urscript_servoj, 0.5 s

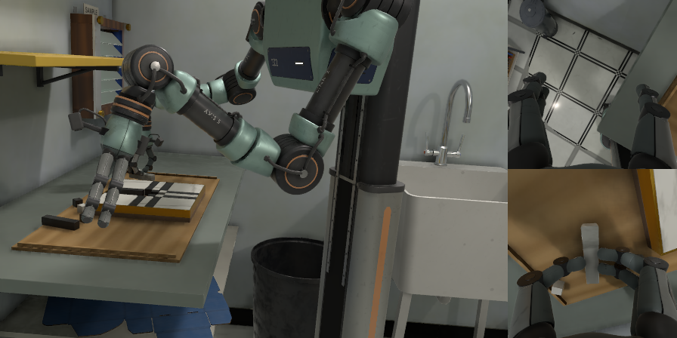R joints -9 53 92 53 -82 -43, 384 -513 37, 0 0 -100, 72 70 0, 15, tips 0 -17 129, 12 14 130, -12 14 131. L joints 16 -7 110 -17 -104 83, 546 242 175, 36 16 -92, 3 -99 -16, 126, tips 0 75 145, 12 -74 147, -12 -74 147. Torso joints 797. Base. Camera 562 973 410, -35 -91 -22, -94 34 6
servoj([-0.1500, 0.9310, 1.5999, 0.9272, -1.4359, -0.7455]) # right
rq_move(226) # right
set_thumb([0.000, -0.017, 0.129]) # right
set_index([0.012, 0.014, 0.130]) # right
set_middle([-0.012, 0.014, 0.131]) # right
servoj([0.2835, -0.1281, 1.9208, -0.2944, -1.8192, 1.4548]) # left
rq_move(0) # left
set_thumb([0.000, 0.075, 0.145]) # left
set_index([0.012, -0.074, 0.147]) # left
set_middle([-0.012, -0.074, 0.147]) # left
set_torso([0.797])
set_base([0.000, 0.000, 0.0000])

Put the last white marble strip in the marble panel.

servoj([-0.0115, 0.7217, 1.7911, 0.7320, -1.7234, -0.7918]) # right
rq_move(255) # right
set_thumb([0.000, -0.011, 0.127]) # right
set_index([0.012, 0.009, 0.129]) # right
set_middle([-0.012, 0.010, 0.129]) # right
servoj([0.2837, -0.1267, 1.9203, -0.2928, -1.8191, 1.4554]) # left
set_base([0.000, 0.000, -0.0002])
